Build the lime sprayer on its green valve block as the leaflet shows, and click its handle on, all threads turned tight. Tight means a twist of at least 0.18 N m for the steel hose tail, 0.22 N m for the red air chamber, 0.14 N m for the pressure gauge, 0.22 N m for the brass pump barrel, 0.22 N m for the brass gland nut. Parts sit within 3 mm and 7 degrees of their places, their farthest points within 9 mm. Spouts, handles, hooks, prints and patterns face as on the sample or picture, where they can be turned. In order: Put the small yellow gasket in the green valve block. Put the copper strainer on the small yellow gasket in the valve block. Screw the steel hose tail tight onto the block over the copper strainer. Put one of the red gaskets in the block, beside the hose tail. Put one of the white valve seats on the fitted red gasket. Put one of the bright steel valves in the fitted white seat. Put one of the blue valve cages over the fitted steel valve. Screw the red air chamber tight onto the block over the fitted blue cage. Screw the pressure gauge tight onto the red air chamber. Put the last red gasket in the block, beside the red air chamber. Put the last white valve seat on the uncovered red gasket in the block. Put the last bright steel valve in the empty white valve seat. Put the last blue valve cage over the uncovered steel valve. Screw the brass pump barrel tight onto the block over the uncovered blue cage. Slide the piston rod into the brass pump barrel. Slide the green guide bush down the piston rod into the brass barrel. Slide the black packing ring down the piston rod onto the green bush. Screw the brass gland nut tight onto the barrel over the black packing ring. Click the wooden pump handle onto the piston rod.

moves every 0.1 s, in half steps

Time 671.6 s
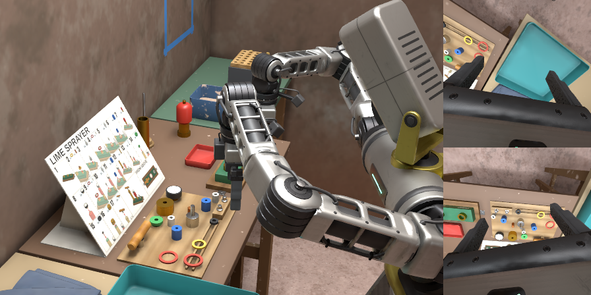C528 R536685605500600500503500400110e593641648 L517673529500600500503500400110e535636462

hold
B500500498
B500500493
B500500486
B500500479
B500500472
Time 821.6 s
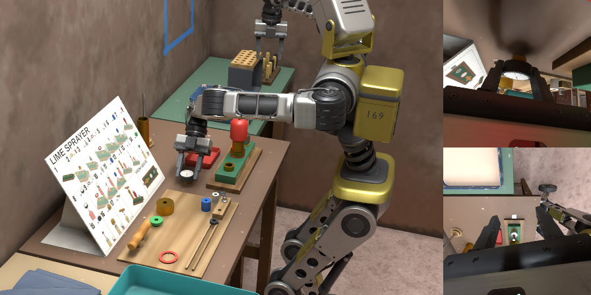C528 R553682765500600500600500492064e615652791 L486745664483577438597500474046e508669635

L500502500500502500500
L500500500
L500502500
L500508500
L500516500
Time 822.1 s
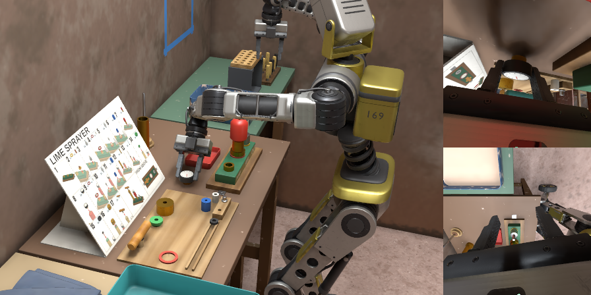C528 R553682765500600500600500492064e615652791 L486746664483577438596500473046e508670636

L500512500
L500504500
hold
hold
L500502500500500500512
hold
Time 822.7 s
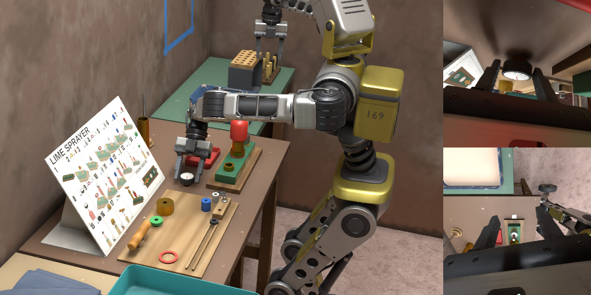C528 R553682765500600500600500492064e615652791 L486748664483577438596500473058e508671636

hold
hold
L500494500503500499500
L500484500508500498500
L500480500517500496504
L500482500526500493500e483470449
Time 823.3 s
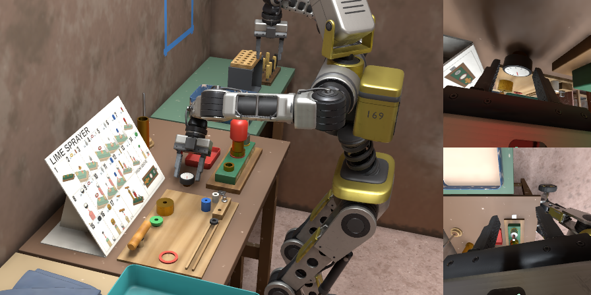C528 R553682765500600500600500492064e615652791 L486745664484580443596500473062e507668632

L500486500531500491500e483472437
L500486500534498491500e486474432
L500488500535498489500
L500488500534500491500
L500490500534500491500
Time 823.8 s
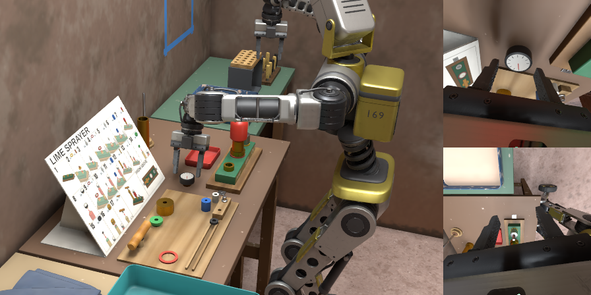C528 R553682765500600500600500492064e615652791 L486742664492595470596500474062e503663615

L501486503534500491500
L501488506534500491500
L502488508534500491500
L501490506526500493500
L501496503
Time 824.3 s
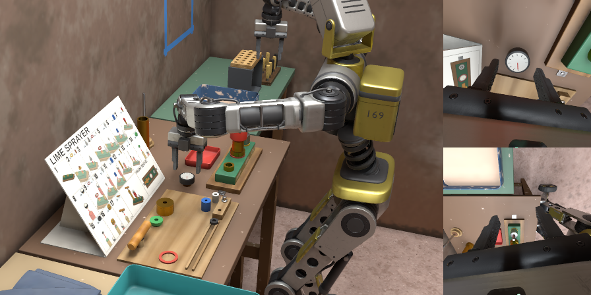C528 R553682765500600500600500492064e615652791 L486739665499600499597500474062e504663599

hold
L501500503500500500500
L500500500
L500500500500508500500
L500500500500522500500
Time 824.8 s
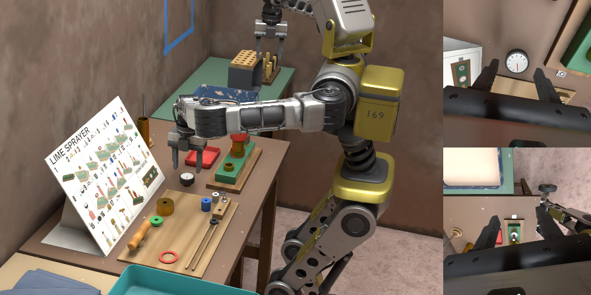C528 R553682765500600500600500492064e615652791 L487739665500600500596500473062e504663598

L500500500500532500500
L501500498500536500500
L501500498500536500500
L500500500500536500500e499492502
L500500500500526500500
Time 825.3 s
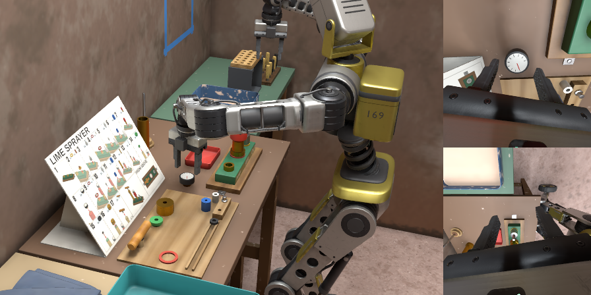C528 R553682765500600500600500492064e615652791 L487739665500600500582500443062e504663598

L499500502500512500500
L500500500
hold
hold
L501520498
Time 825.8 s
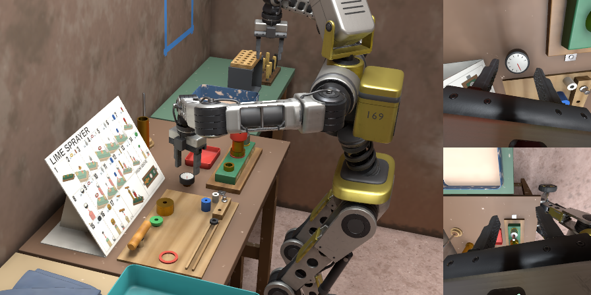C528 R553682765500600500600500492064e615653791 L487739665500600500579500439062e504663598

L501540498
L500548500
L499538502500502500500
L500522500
L500508500
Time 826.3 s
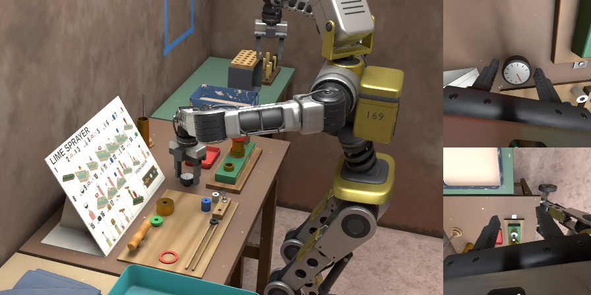C528 R553682765500600500600500492064e615653791 L487748665500600500579500438062e504668600

hold
L500500500500498500474
hold
L500500500500500500500
hold
hold
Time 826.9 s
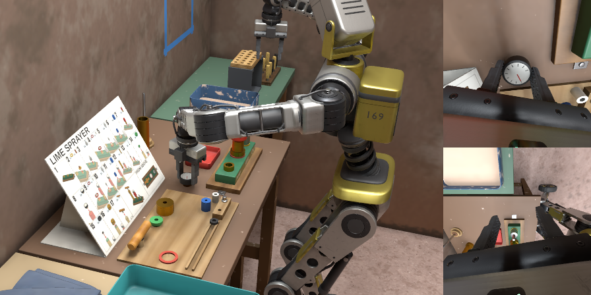C528 R553682765500600500600500492064e615653791 L487748665500600500579500439046e504668600

hold
L498494499
L500482500
L507458507
L519438514500502500500
L534422524e497456505
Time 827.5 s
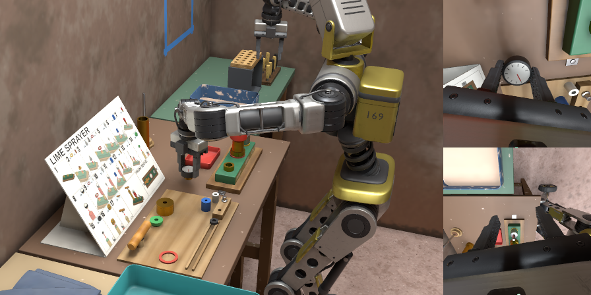C528 R553682765500600500600500492064e615653791 L488742666500600500579500439046e504664599

L550418534500502500500
L557416541500504500500
L557418541
L556418542
L557418541498502499500e501456536
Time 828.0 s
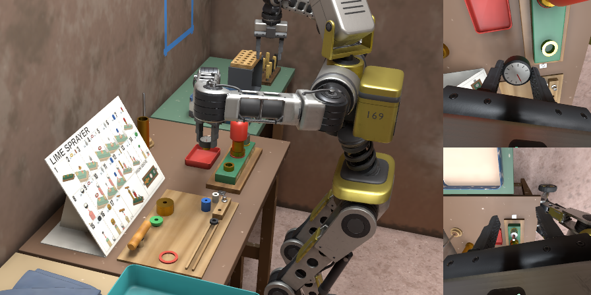C528 R553682765500600500600500492064e615653791 L501721675500600500577501437046e503653605

L557418541500504500500e504450538
L557420541500504500500
L559426542
L556436542501502498500
L547458534501502498500
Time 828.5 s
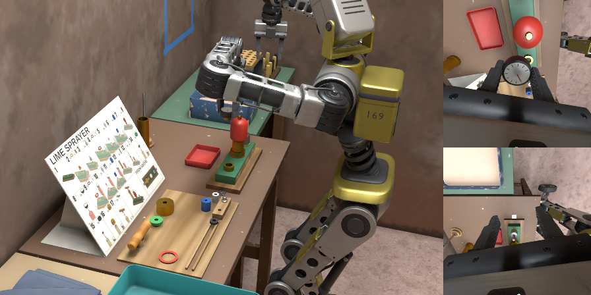C528 R553682765500600500600500492064e615652791 L518698687500600500576500435046e505642616

L534478524500502500500
L519492514
hold
hold
hold
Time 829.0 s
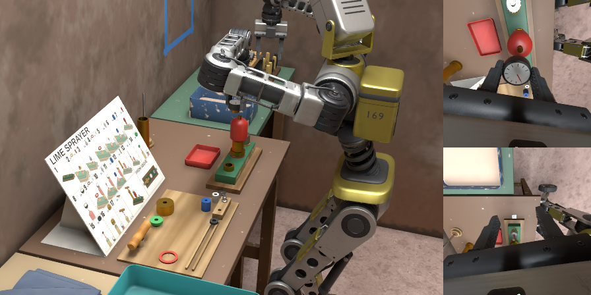C528 R553682765500600500600500492064e615652791 L523695691500600500575500434046e506640620

hold
L500500500500472500500
L500500500500444500500e506482499
L502500501500446500500e519444500
L504500500498462499500e547390508
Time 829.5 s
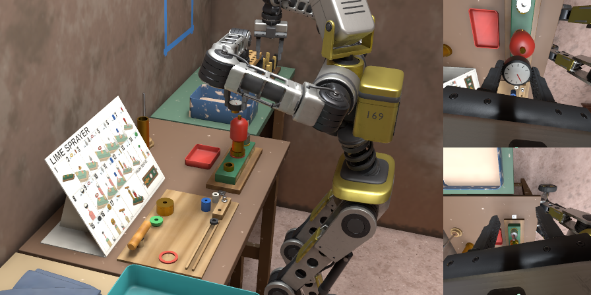C528 R553682765500600500600500492064e615653791 L523696691500600500591500458046e508635620

L503498499500468500500e568370517
L498498499500466500500e574386521
L503502507501474498500e563424531
L515506521502488501500e545458538
L523510524e527482536
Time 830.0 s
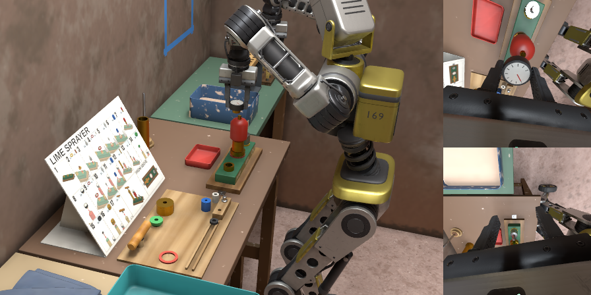C528 R553682765500600500600500492064e615652791 L524696692500600500598500480046e524611627

L516512515500500500500e515494526
L507516507e507500516
L501518503e503502511
L500518500e499502509
L501518498e499504509
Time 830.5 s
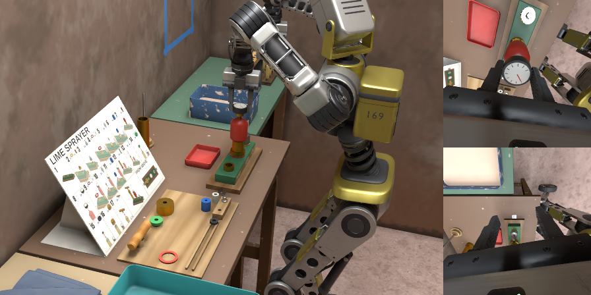C528 R553682765500600500600500492064e615652791 L526701695500600500598500481046e526610632

L500514500e500504507
L500508500
hold
hold
L501504498500546500500
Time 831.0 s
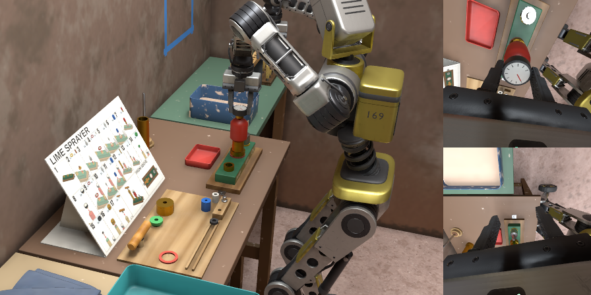C528 R553682765500600500600500492064e615652791 L526702695500600500597500478046e526610633

L501504498500594500500
L501504498500614500500e468532487
L500504500500616500500
L500504500500616500500
L500504500500616500500e473534490
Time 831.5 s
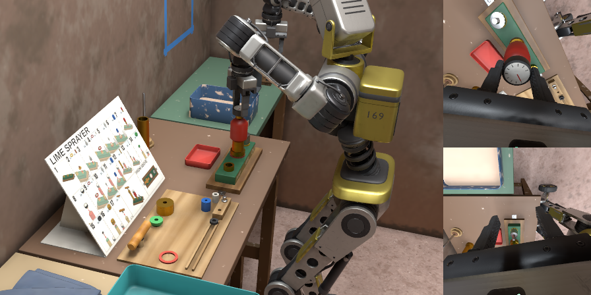C528 R553682765500600500600500492064e615652791 L527702695500600500532500405046e518618629

L500504500500616500500
L500504500500616500500
L500504500500616500500e481532493
L500504500500616500500
L499504502500616500500e484528495
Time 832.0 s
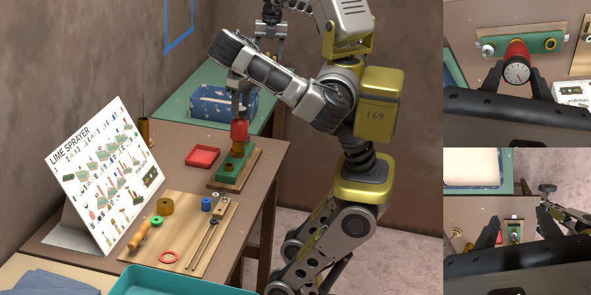C528 R553682765500600500600500492064e615653791 L527702694500600500443500418046e513627627

L499504502500616500500
L501504503500616500500
L501504503500616500500e488528497
L501504503500618500500
L501504503500618500500e491524499
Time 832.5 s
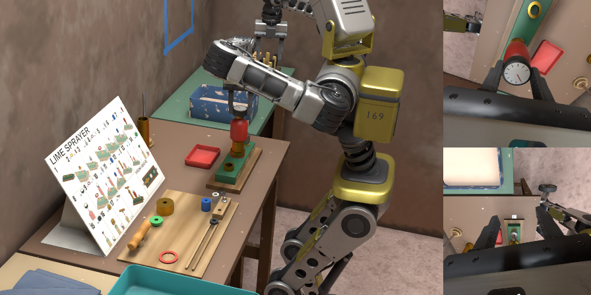C528 R553682765500600500600500492064e615653791 L526702694500600500402500519046e509634626

L502504501500616500500
L502504501500616500500e491524499
L502504501500616500500
L502504501500616500500e494520501
L502504501500616500500
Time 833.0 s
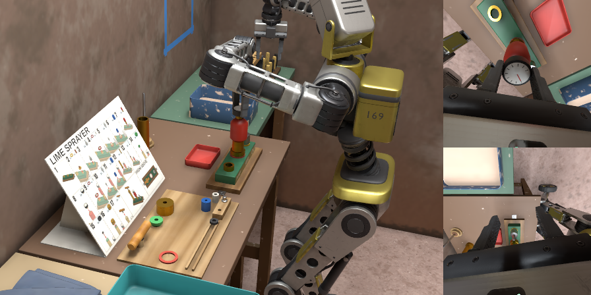C528 R553682765500600500600500492064e615652791 L526702695500600500467500594046e507639625

L502504501500618500500e494520501
L502504501500618500500
L502504501500616500500e496518500
L503504499500616500500
L503504499500616500500e497514501
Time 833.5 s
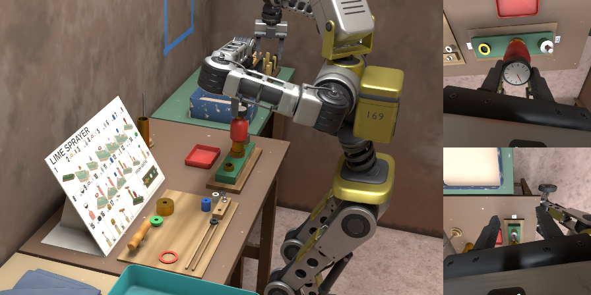C528 R553682765500600500600500492064e615653791 L526702695500600500557500582046e506644625

L503504499500616500500
L503504499500608500500
L503504499500570500500
L501504498500528500500
hold
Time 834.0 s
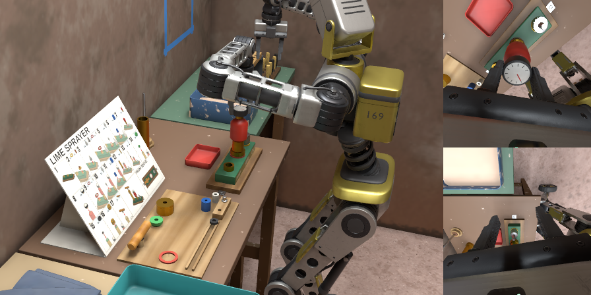C528 R553682765500600500600500492064e615652791 L526703695500600500597500524046e506647625

hold
L501504498498502499510
L501504498500502500509
L501504498500500500500
hold
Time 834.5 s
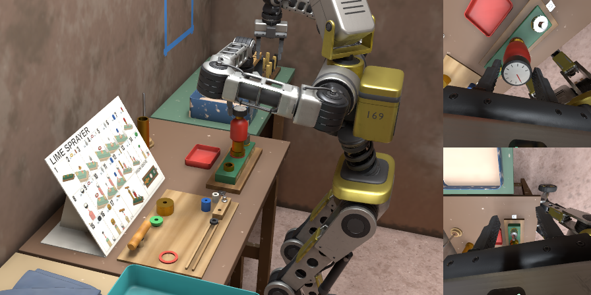C528 R553682765500600500600500492064e615652791 L527703695500600500597500523055e506647625

L500500500500492500500
L500500500500458500500e502490501
L500500500500420500500
L499498502500400500500
L500500500500396500500e504482500
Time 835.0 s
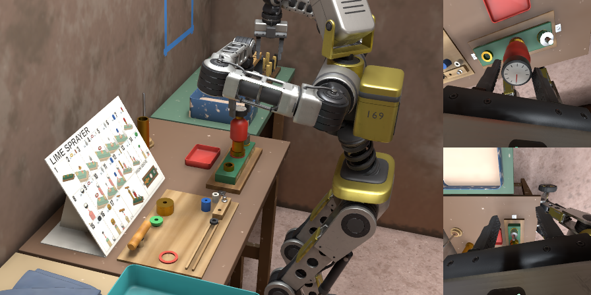C528 R553682765500600500600500492064e615652791 L527703695500600500569500573055e506645625

L500500500500396500500
L500500500500396500500
L500500500500394500500e503486499
L500500500500394500500
L500500500500396500500e504482500
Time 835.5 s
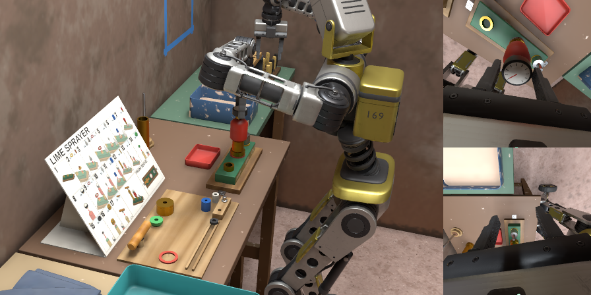C528 R553682765500600500600500492064e615652791 L527703695500600500480500598055e507641625

L500500500500396500500
L500500500500396500500e506480502
L500500500500394500500
L500500500500394500500
L500500500500396500500e508480503
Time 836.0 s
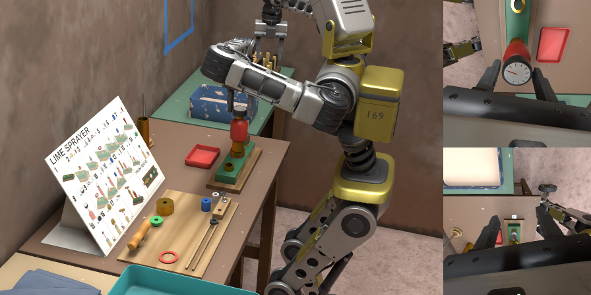C528 R553682765500600500600500492064e615652791 L526703695500600500412500548055e508637626

L500500500501396498500
L502500501500396500500e509476501
L500500500500396500500
L500500500500396500500e511476505
L500500500501394498500
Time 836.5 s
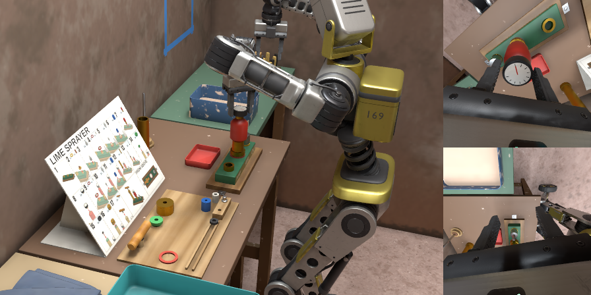C528 R553682765500600500600500492064e615652791 L527703695500600500410500457055e511631626

L500500500500394500500
L500500500500396500500e516472505
L500500500500404500500
L500498500500438500500
L500500500500476500500
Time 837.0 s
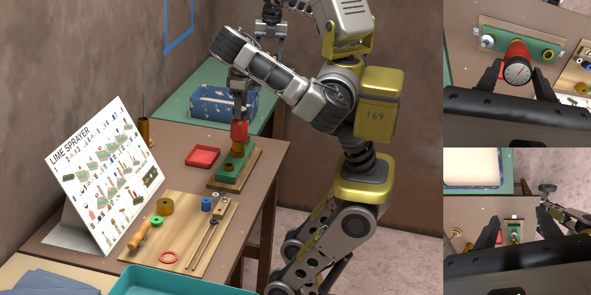C528 R553682765500600500600500492064e615653791 L527703695500600500473500404055e514625627

hold
L500500500500500500481
hold
hold
hold
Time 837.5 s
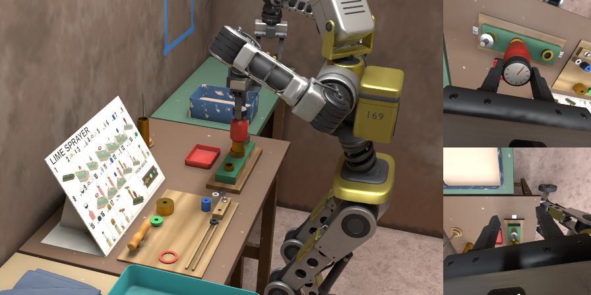C528 R553682765500600500600500492064e615653791 L527703695500600500474500404046e514625628

L500500500500508500500
L500500500500548500500
L500500500500590500500e487522494
L500500500500610500500
L502500501500614500500e486526496
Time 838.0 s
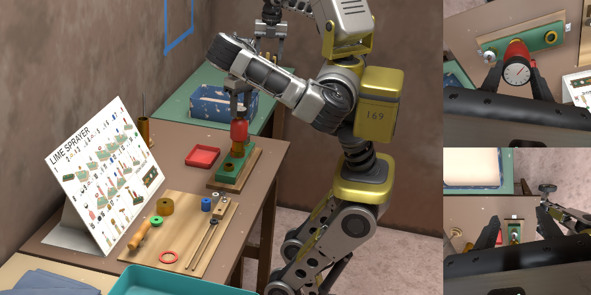C528 R553682765500600500600500492064e615653791 L527703694500600500421500439046e512629627

L502500501500614500500
L502500501500614500500e489522498
L502500501500614500500
L502500501500616500500
L502500501500616500500e494520498
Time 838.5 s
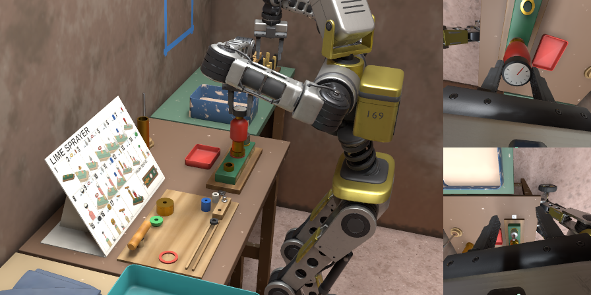C528 R553682765500600500600500492064e615652791 L526703694500600500404500527046e508636626

L502500501500614500500
L502500501500614500500
L502500501500614500500e494518501
L502500501500616500500
L502500501500616500500
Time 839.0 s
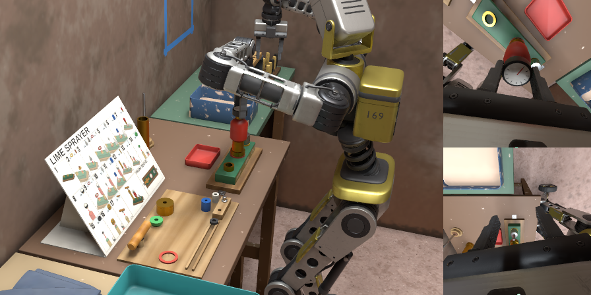C528 R553682765500600500600500492064e615652791 L526703695500600500475500597046e507641625

L502500501500614500500e497512501
L502500501500614500500
L502500501500616500500
L502500501500616500500
L503500499500614500500e497514501
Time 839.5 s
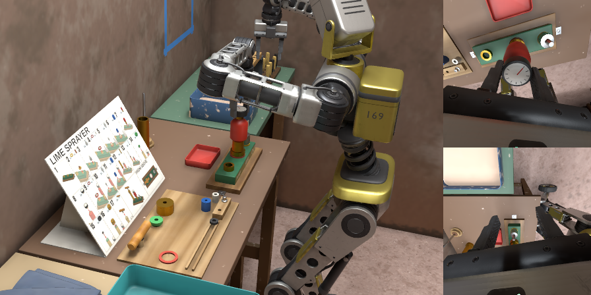C528 R553682765500600500600500492064e615652791 L526703695500600500578500562046e506646625

L503500499500614500500
L503500499500614500500e499508502
L500500500500608500500
L500500500500570500500
hold
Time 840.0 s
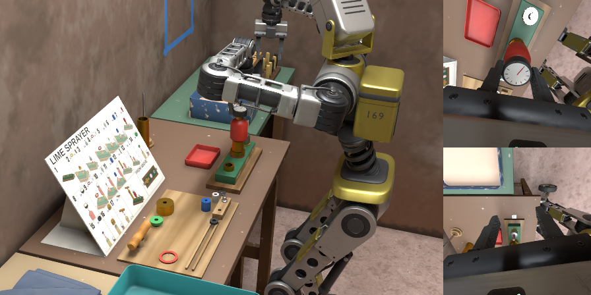C528 R553682765500600500600500492064e615652791 L526703695500600500599500484046e505648625

hold
hold
L500500500500500500510
L500500500500500500508
hold
hold
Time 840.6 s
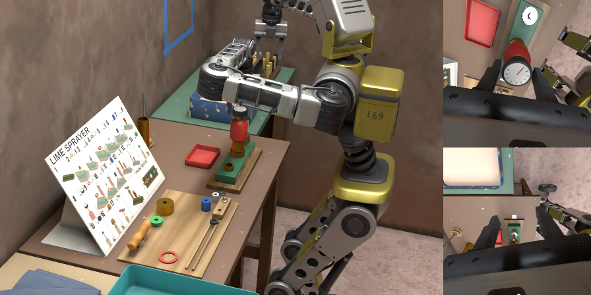C528 R553682765500600500600500492064e615652791 L526703695500600500599500484054e505648626

L500500500500476500500
L500500500500436500500
L501500498500406500500e503486499
L501500498500396500500
L500500500500396500500
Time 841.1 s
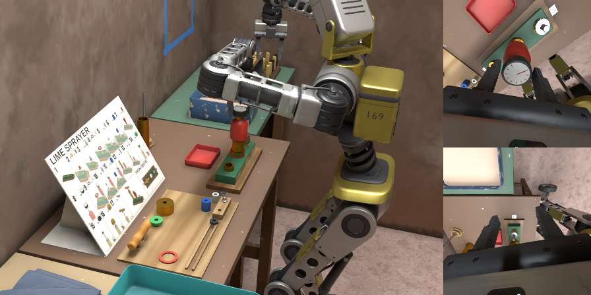C528 R553682765500600500600500492064e615653791 L527704694500600500595500533054e506646625

L499500502500396500500e503484502
L500500500500394500500
L502500501500394500500
L500500500500396500500e505482503
L500500500500396500500
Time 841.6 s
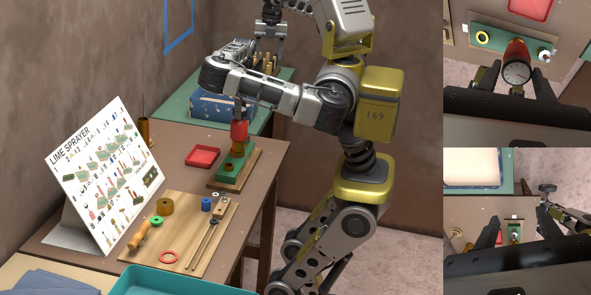C528 R553682765500600500600500492064e615652791 L527704695500600500519500598054e506643626

L500498500500394500500
L500500500498394499500
L500500500500396500500e504484500
L500500500500396500500
L500500500500394500500e507476500
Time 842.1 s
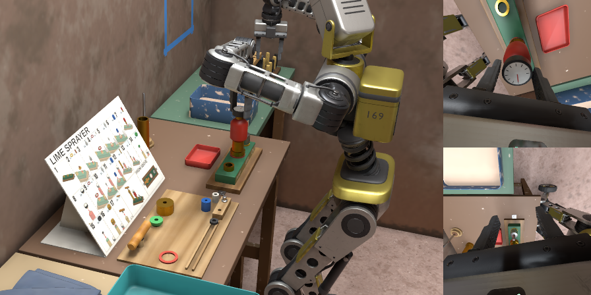C528 R553682765500600500600500492064e615652791 L527703695500600500430500572054e508639626

L500500500500394500500
L500500500500396500500
L502500501500396500500e508480503
L500500500500394500500
L500500500500394500500
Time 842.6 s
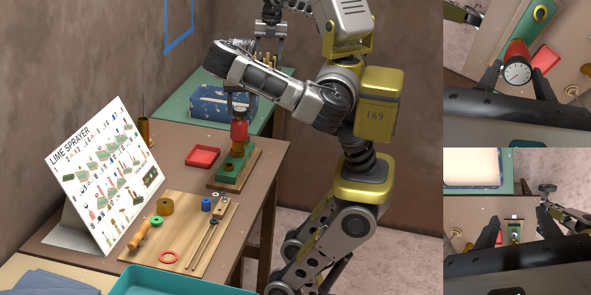C528 R553682765500600500600500492064e615652791 L527703695500600500401500484054e510633626

L500500500500396500500e511476502
L500500500500396500500
L500498500500394500500
L500500500500394500500e514472504
L500500500500418500500
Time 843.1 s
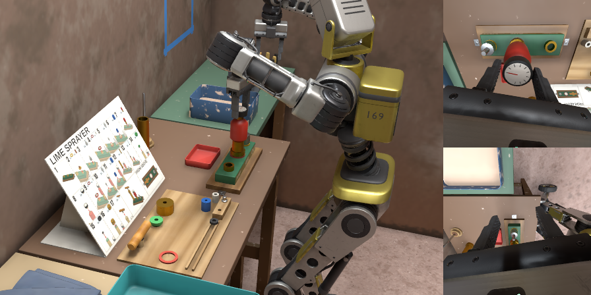C528 R553682765500600500600500492064e615652791 L527704695500600500457500410054e513627627

L500500500500460500500
hold
hold
L500500500500500500481
hold
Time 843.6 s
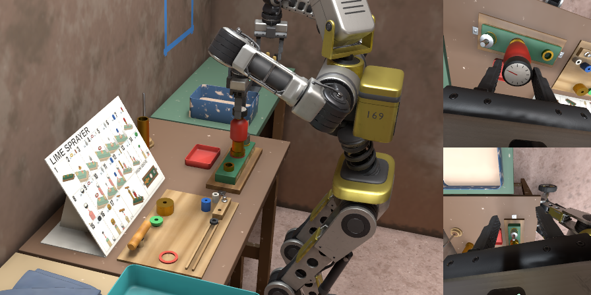C528 R553682765500600500600500492064e615652791 L527704695500600499474500404046e513626628

hold
hold
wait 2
L500500500500546500500
L500500500500594500500e487522494
L500500500500614500500
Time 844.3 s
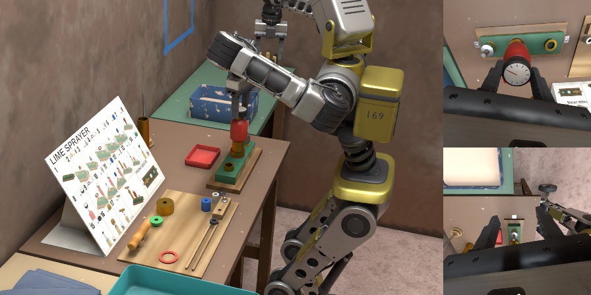C528 R553682765500600500600500492064e615652791 L527704694500600499436500423046e512628627

L502500501500614500500e487524494
L502500501501614498500
L502500501501614498500e490524496
L502500501500614500500
L502500501501614498500
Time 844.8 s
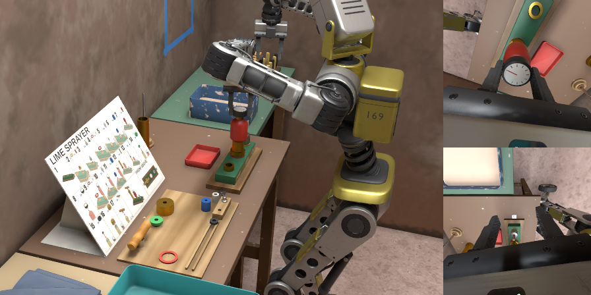C528 R553682765500600500600500492064e615653791 L526704694499600500400500506046e509635626

L502500501501616498500e492520497
L502500501500616500500
L502500501500614500500
L502500501500614500500e494520501
L502500501498614499500
